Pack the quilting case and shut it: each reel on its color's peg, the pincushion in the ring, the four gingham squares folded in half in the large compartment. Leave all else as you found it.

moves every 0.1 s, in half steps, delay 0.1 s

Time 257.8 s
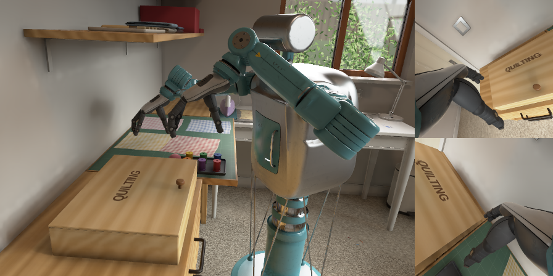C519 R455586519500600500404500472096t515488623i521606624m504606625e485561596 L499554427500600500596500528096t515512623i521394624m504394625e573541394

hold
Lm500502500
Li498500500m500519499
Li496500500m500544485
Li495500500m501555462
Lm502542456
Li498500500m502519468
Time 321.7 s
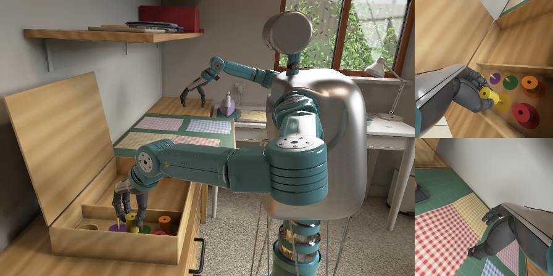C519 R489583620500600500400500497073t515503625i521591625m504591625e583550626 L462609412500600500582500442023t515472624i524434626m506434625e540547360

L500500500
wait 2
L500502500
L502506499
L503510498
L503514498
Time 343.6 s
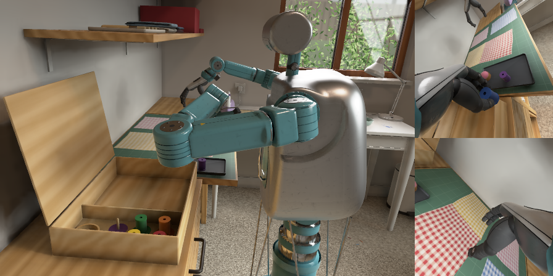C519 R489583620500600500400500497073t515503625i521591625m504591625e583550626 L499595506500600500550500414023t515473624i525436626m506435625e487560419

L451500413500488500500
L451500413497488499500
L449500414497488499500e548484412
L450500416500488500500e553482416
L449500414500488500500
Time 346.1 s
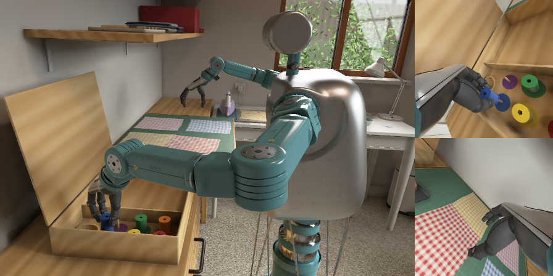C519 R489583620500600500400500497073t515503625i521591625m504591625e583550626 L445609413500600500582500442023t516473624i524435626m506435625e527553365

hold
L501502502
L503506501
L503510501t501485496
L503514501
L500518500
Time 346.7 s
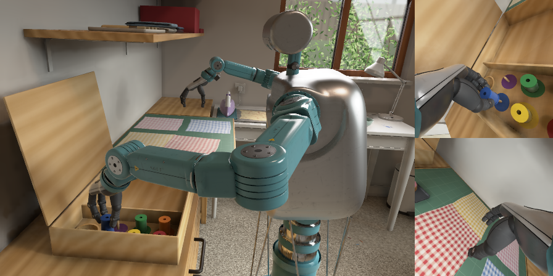C519 R489583620500600500400500497073t515503625i521591625m504591625e583550626 L446611413500600500582500442023t516473624i524435626m506435625e527553365

L500520500
L500520500
L500520500
L500520500
L500518500
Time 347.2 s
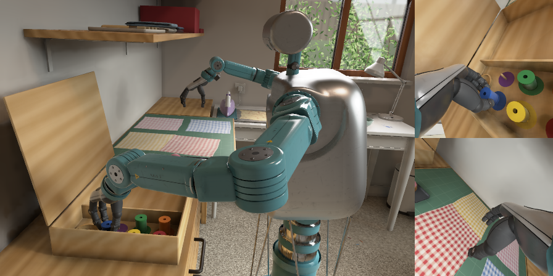C519 R489583620500600500400500497073t515503625i521591625m504591625e583550626 L446616413500600500582500442023t515473624i524435626m506435625e527555365

L500516500
L500514500
L500510500
L500506500
hold
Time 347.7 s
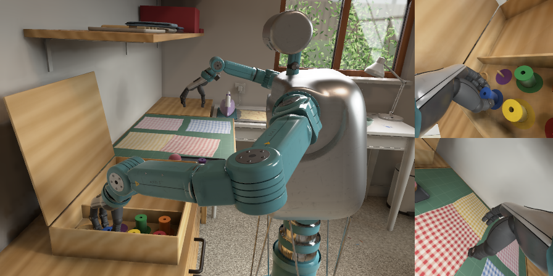C519 R489583620500600500400500497073t515503625i521591625m504591625e583550626 L446620413500600500582500442023t515473624i524435626m506435625e526556365

hold
Lt500493499i499505499m500502500
Lt501500500i500500501m500501500
Lt500501500i500499500m500499500
Lt500501500i500498500m500498500
Lt500502500i500498499m500497500
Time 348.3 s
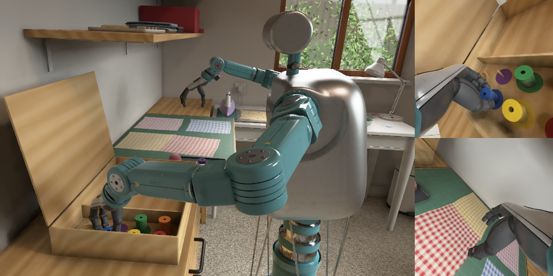C519 R489583620500600500400500497073t515503625i521591625m504591625e583550626 L446620413500600500582500442025t515475625i524434627m506434625e526556365

Lt500502500i500497500m500497500
Lt500507499i500491499m500492500
Lt500505499i500493499m500494500
Lt500503500
hold
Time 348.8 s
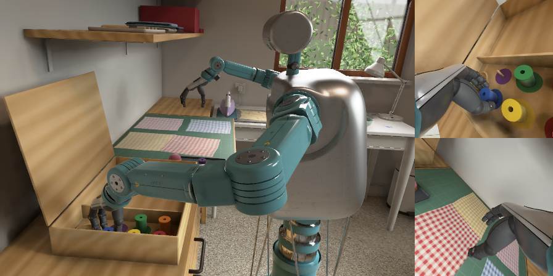C519 R489583620500600500400500497073t515503625i521591625m504591625e583550626 L446620413500600500582500442038t515480624i524426626m506427625e526556365

hold
Li500501500
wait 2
L500486500
L500468500
L501446502
L503434510500502500500
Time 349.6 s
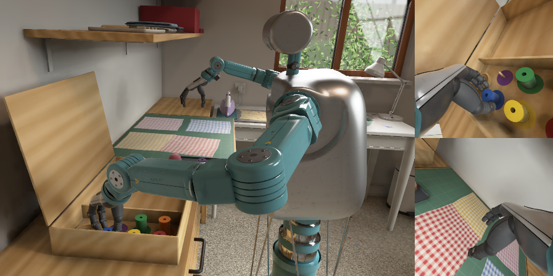C519 R489583620500600500400500497073t515503625i521591625m504591625e583550626 L446617413500600500582500442040t515481625i524426625m506426625e527555365

L507432535500504500500
L513442562502508499500
L522458580502510499500
L531474588499512498500
L539490591499514498500
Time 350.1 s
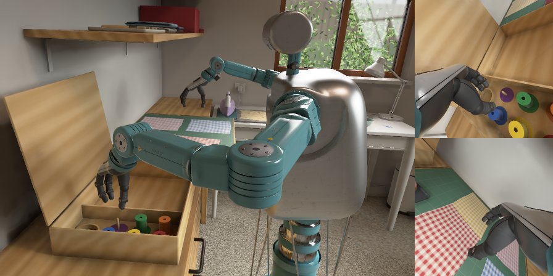C519 R489583620500600500400500497073t515503625i521591625m504591625e583550626 L449601425500600500579501438040t515481625i524426625m506426625e525553366

L544498590500514500500e472504516
L546500589500514500500e471502517
L544500590500514500500
L545500592502514499500
L547500591502514499500
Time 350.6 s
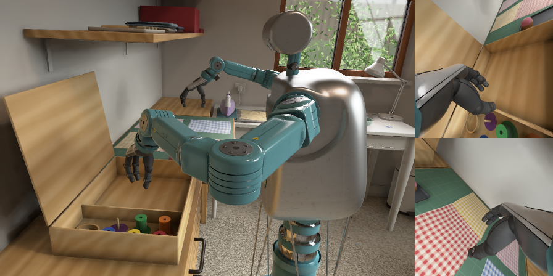C519 R489583620500600500400500497073t515503625i521591625m504591625e583550626 L461600449500600499570500429040t515481625i524426625m506426625e516555371

L547500591500514500500
L544500590500514500500
L544500590500514500500e447510556
L545500592500512500500
L545500592502512499500
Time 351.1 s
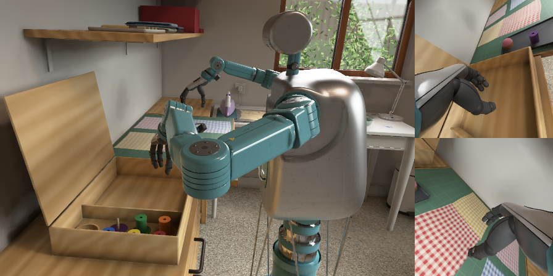C519 R489583620500600500400500497073t515503625i521591625m504591625e583550626 L473600474500600499560500420040t515481625i524426625m506426625e504559384

L544502590502512499500
L544502590500512500500
L543500593500512500500
L543500593501510502500e465506590
L542500591501510502500e471504593
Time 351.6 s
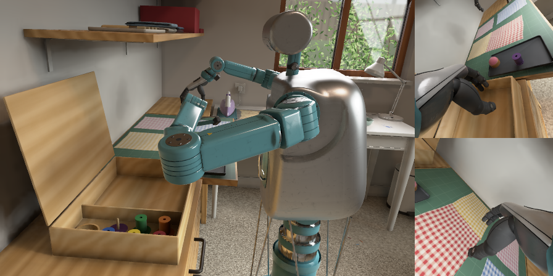C519 R489583620500600500400500497073t515503625i521591625m504591625e583550626 L486600499500600499551499414040t515481625i524426625m506426625e491563406

L544500590500512500500e479504594
L544502590502512499500e486504594
L541510590502512499500
L537522583500510500500
L530544571501508502500
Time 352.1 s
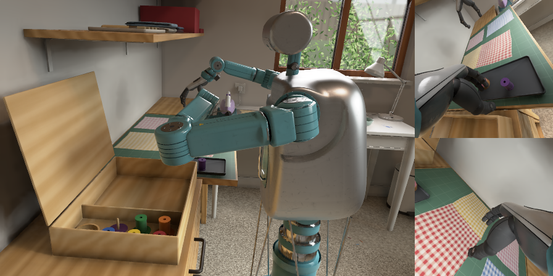C519 R489583620500600500400500497073t515503625i521591625m504591625e583550626 L497601523500600500542500409040t515481625i524426625m506426625e486564431

L521566555503508501500
L509572532
L503566512
L501548502
L502532499
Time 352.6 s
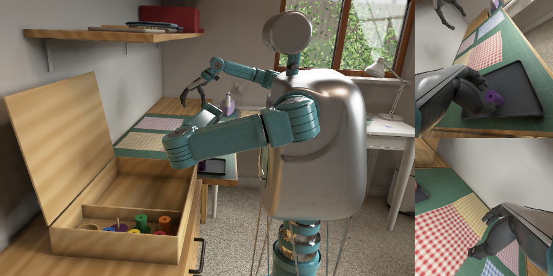C519 R489583620500600500400500497073t515503625i521591625m504591625e583550626 L502616535500600500537500407040t515481625i524426625m506426625e490573443

L499516498500500500500
hold
hold
hold
L498500501t500494500i500504500m500505500
hold
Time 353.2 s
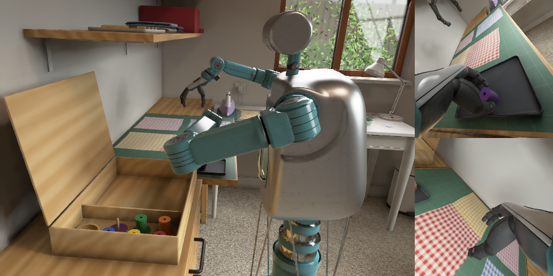C519 R489583620500600500400500497073t515503625i521591625m504591625e583550626 L502621535500600500537500407039t515481625i524426625m506426625e491576442

L498500501i500504500
Lt500495500i500504500m501505500
Lt500495500i500504500
Lt500495500i500504500m500505500
Lt500498499i499500500m500501500
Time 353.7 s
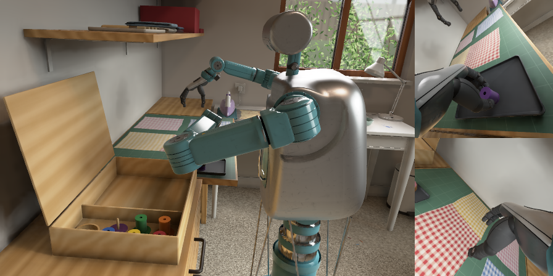C519 R489583620500600500400500497073t515503625i521591625m504591625e583550626 L502621536500600500537500407026t515473625i524432625m507433625e491576442

Lt501493498i499502499m500502499
Lt501488497i499505499m500504498
Lt501487497i499506499m500506498
Lt501487497i499507499
Lm499507498
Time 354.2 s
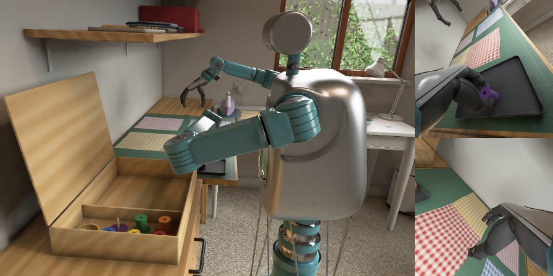C519 R489583620500600500400500497073t515503625i521591625m504591625e583550626 L502621535500600500537500407024t515472624i524432625m507433625e491576442

L500498500i499507498
L500486500
L500470500e492476502
L500448500
L498430497
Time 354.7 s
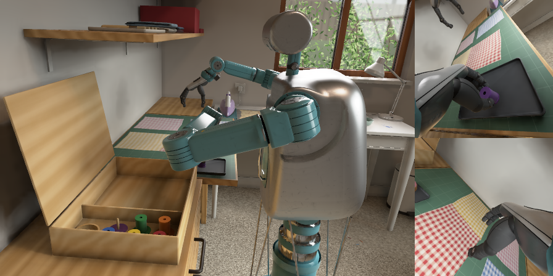C519 R489583620500600500400500497073t515503625i521591625m504591625e583550626 L502616535500600500537500407023t515472624i524433625m506434625e490573442

L489422481500498500500
L479424464500494500500
L471436447500492500500
L467450436500490500500
L464470424499488498500
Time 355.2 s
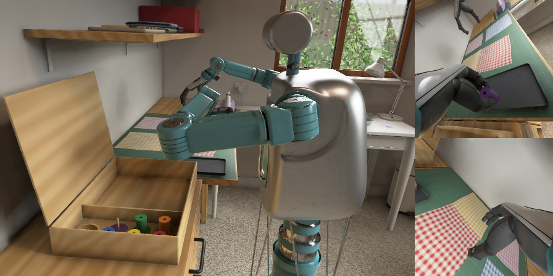C519 R489583620500600500400500497073t515503625i521591625m504591625e583550626 L497597527500600501541501409023t515472624i524433625m506434625e486563437

L461488414499488498500e505486414
L461498409498488501500
L462500411498488501500
L462502411500488500500
L462502411499488498500
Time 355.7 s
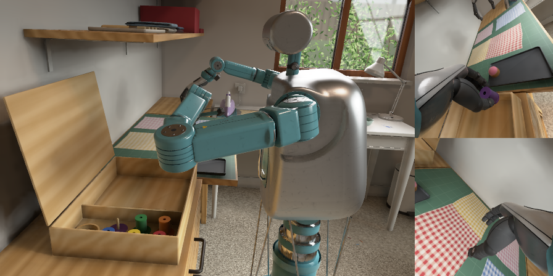C519 R489583620500600500400500497073t515503625i521591625m504591625e583550626 L486595504500600500551501414023t515472624i524433625m506434625e488561413

L462500411499488498500t500487497
L460500412500488500500
L459500410498486501500
L459502410498486501500e548484428
L455502415500486500500e547482438
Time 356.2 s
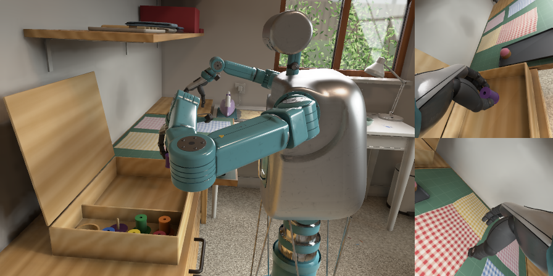C519 R489583620500600500400500497073t515503625i521591625m504591625e583550626 L475595479500600500561500421023t514472625i524433625m506434625e499560390

L451502417499484498500
L449502417499484498500
L447504418498484501500
L447504418498484501500
L445504419500482500500
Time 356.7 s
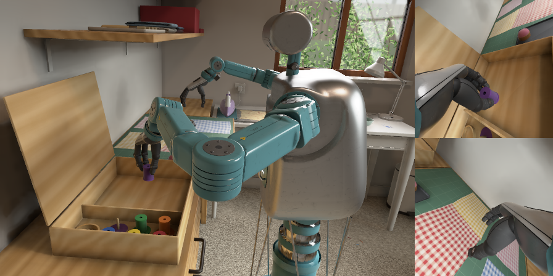C519 R489583620500600500400500497073t515503625i521591625m504591625e583550626 L462596457500600500572500430023t514472625i524433625m506434625e510556376

L445504419500482500500
L450506418498484501500
L457518423498488501500
L467532431500490500500
L481546451
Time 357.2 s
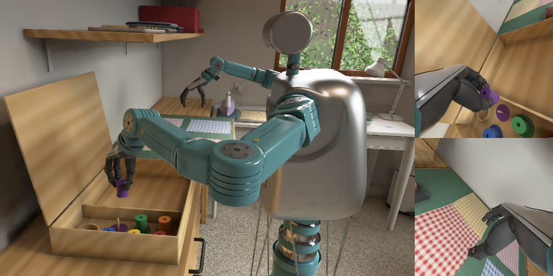C519 R489583620500600500400500497073t515503625i521591625m504591625e583550626 L448599436500600500581500441023t514472625i524433625m506434625e518555370

L493550472
L497542488
L500530496
L500516500
hold
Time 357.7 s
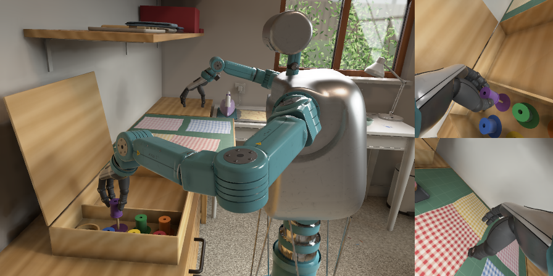C519 R489583620500600500400500497073t515503625i521591625m504591625e583550626 L446609430501600500582500442023t514472625i524433625m506434625e520557369

L501500502
hold
hold
L500502500
L502506499
L502510499
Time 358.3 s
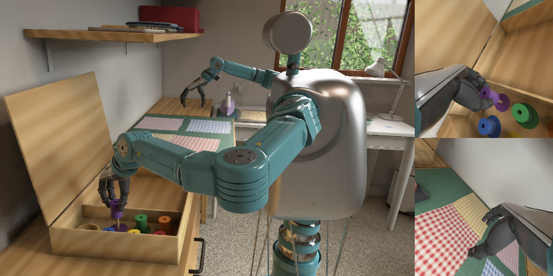C519 R489583620500600500400500497073t515503625i521591625m504591625e583550626 L447609430500600500582500442023t514472625i524433625m506434625e520557369

L502514499
L502518499
L500518500
L500518500e500498500
L500520500
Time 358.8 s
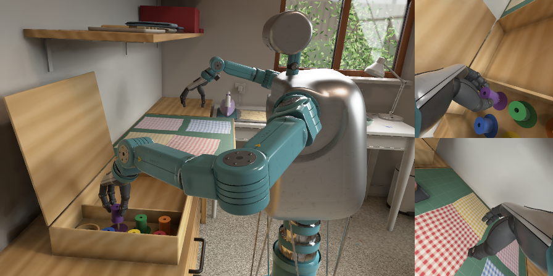C519 R489583620500600500400500497073t515503625i521591625m504591625e583550626 L447613430500600500582500442023t514472625i524433625m506434625e521558369

L500520500
L500520500
L500516500
L500514500
L500510500
